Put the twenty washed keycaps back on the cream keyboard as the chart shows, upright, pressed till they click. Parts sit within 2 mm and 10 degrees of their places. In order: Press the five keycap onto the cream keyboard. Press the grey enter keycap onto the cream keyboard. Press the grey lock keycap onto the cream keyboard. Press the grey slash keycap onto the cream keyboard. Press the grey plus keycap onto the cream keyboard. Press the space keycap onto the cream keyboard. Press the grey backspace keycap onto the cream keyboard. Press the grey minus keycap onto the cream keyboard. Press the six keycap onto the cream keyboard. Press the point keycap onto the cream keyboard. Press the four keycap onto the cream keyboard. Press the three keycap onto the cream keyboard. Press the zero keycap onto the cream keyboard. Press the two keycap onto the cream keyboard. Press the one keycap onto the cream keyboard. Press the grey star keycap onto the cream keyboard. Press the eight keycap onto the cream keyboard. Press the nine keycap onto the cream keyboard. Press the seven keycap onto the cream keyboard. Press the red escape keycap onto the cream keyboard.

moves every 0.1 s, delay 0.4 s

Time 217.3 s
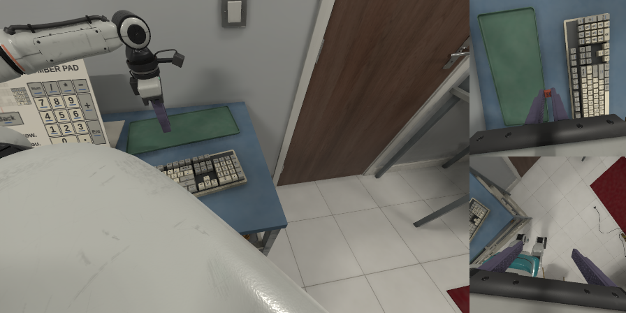C548 R580516246500600500575500434128e595473176 L444594363500600501525501403017e388524309 E541549

hold
hold
B495500505
B483500518
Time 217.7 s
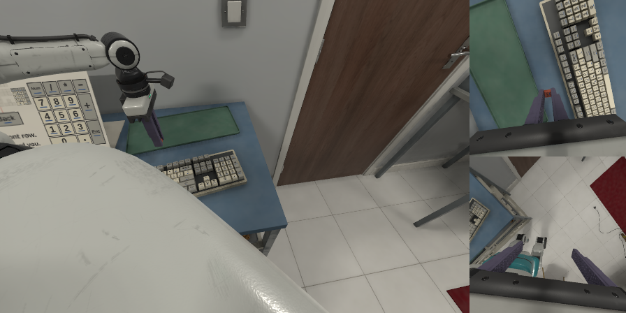C549 R580517246500600500575500434128e594473176 L441601358501600500512500401017e387522307 E541549

B468499535
L497499498 B456498547
R497499499 L497499498 B453498550
B459498545
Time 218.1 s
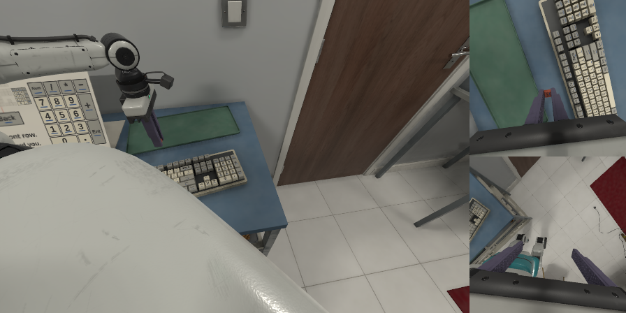C549 R580517246500600500575500434128e593473176 L440601358500600500513500401017e384522304 E541549

R502501501 B472499531
R503501501 B488500513
R503501501 L503501501
hold
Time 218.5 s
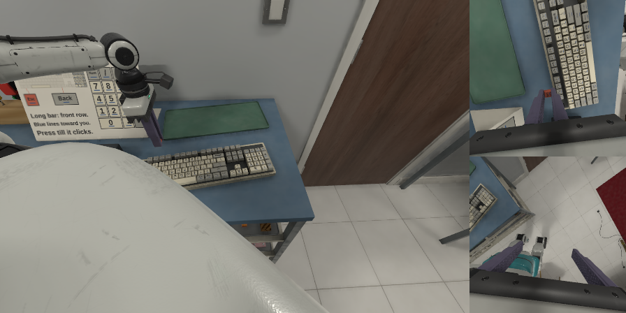C548 R580516246500600500575500434128e594473177 L440601358501600500513500401017e384522303 E541549

hold
L499499500
hold
hold
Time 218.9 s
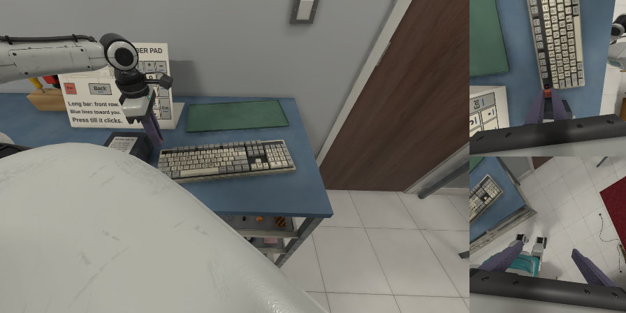C549 R580517246500600500575500434128e594473176 L441601358501600500513500401017e387522307 E541549

L500512500
L499523499500499501500
L499520499
L499511500
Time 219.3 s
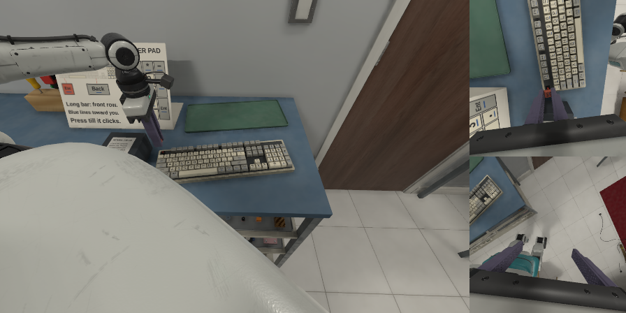C548 R580517246500600500575500434128e595473176 L441601358501600500513500401017e387522307 E541549

L500505500
L500503500500500500510
L500502500500500500505
hold
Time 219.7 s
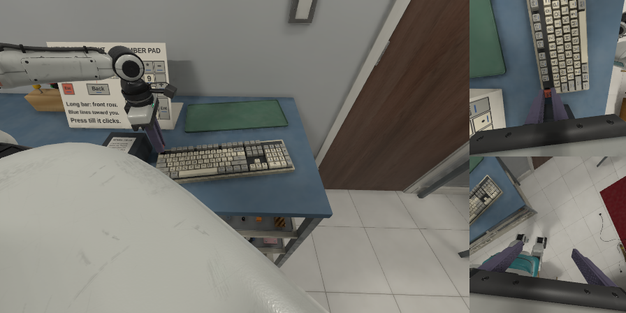C549 R580517246500600500575500434128e595473176 L440608358500600500514500401017e388523308 E541549

hold
hold
L500498500
L500497501500500500484
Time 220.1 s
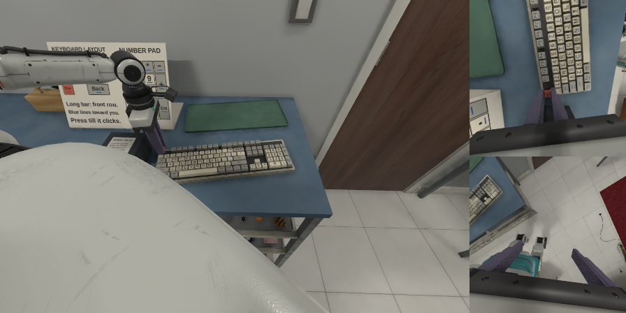C548 R580517246500600500575500434128e595473176 L440609358500600500514500401019e388523308 E541549

L500497501
hold
hold
L500501500
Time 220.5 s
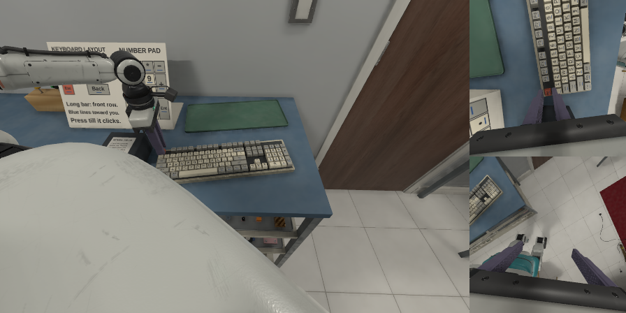C548 R580517246500600500575500434128e595473176 L440609358500600500514500401013e388523308 E541549

L499506500
L499510500
L500508500
hold
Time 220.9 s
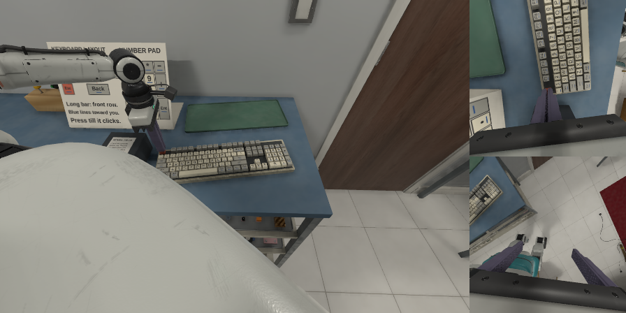C548 R580517246500600500575500434128e595473176 L440608358500600500514500401003e388523308 E541549

hold
L500494500
L500481500499500500540
L500472500500500500540
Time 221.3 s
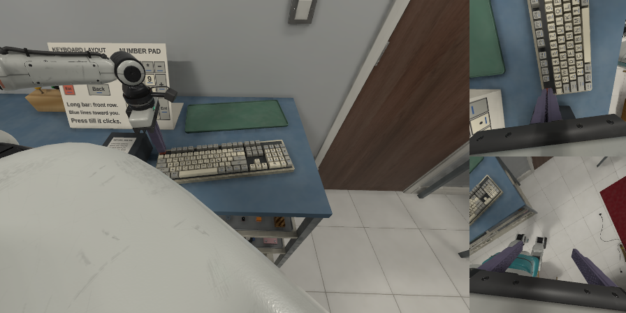C548 R580517246500600501575500434128e594473176 L440609359500600500514500401003e388523309 E541549

L500471498500500500540
L500466496500500500540
L501461493500500500531
L502459486e495502492
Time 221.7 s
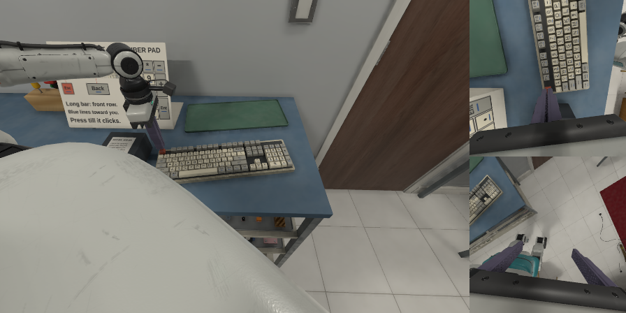C549 R580517246500600500575500434128e595473176 L440602358500600500514500401017e387522307 E541549

L503461479e495500491
L504475473e494497488
L504491470
L503499475
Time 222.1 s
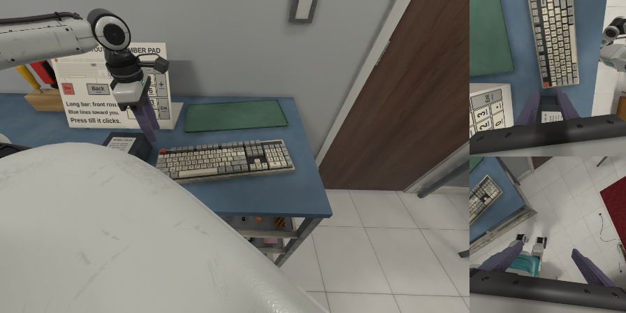C548 R580517246500600500575500434128e595473176 L441586355500600500514500401043e385521304 E541549

L502500483
L502500492
L501500498
hold
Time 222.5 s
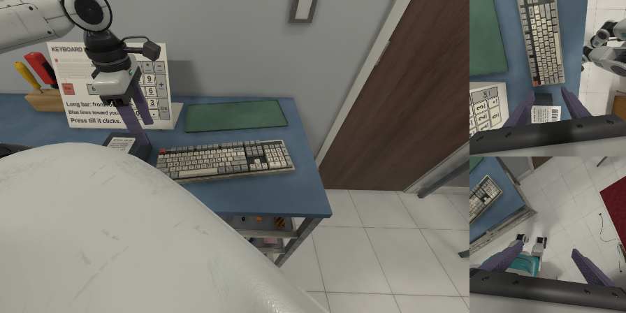C548 R580517246500600500575500434128e595473176 L442579343499600501514501401070e383520298 E541549

hold
hold
hold
hold
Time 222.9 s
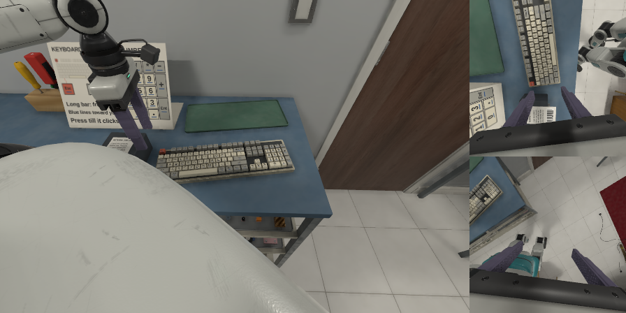C548 R580517246500600500575500434128e595473176 L443579341500600500514500401070e382520297 E541549

hold
hold
hold
hold
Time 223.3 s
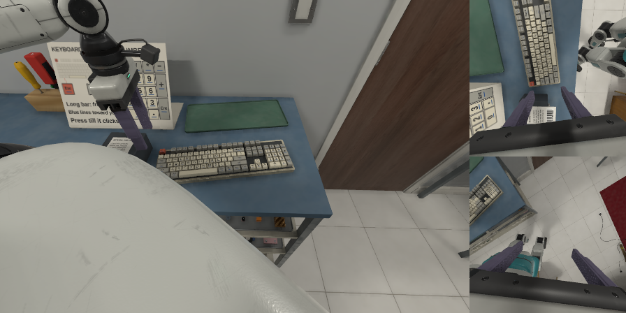C548 R580517246500600500575500434128e595473176 L443579341500600500514500401070e382520297 E541549

hold
hold
hold
hold
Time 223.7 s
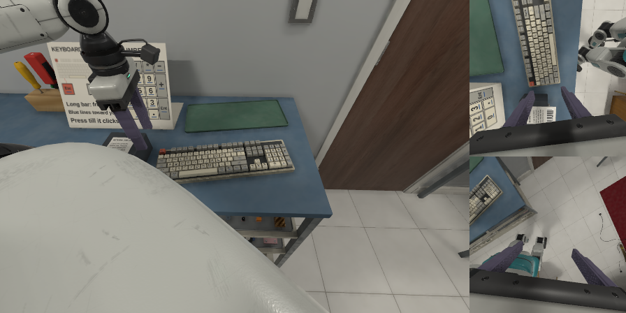C548 R580517246500600500575500434128e595473176 L443579341500600500514500401070e382520297 E541549

done
